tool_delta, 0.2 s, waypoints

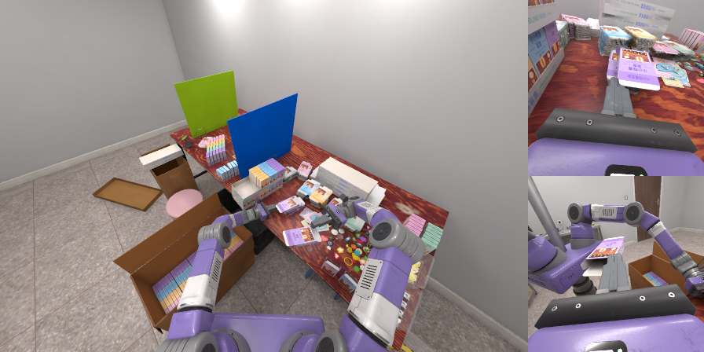R 203 634 372, -91 -1 -41, -41 -1 91, 0. L 73 857 619, 86 19 47, 48 0 -88, 0. Camera 894, 0 70 72, 100 0 0

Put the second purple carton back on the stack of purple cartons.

R500500501500500500501 L501500501500500500508
